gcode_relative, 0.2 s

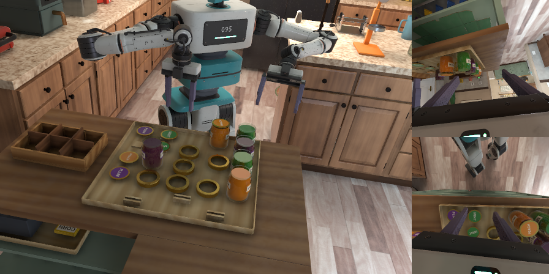R 301 -269 1017, 0 0 -100, 71 70 0, 76. L 477 36 1049, 60 -64 -47, 73 68 0, 128. Base. Camera 1337 -789 1636, -71 44 -54, 48 87 8

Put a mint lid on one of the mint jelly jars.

T1 G91 G1 X11.7 Y-23.2 Z-28.4 A0.0 B0.1 C0.4 S75.8
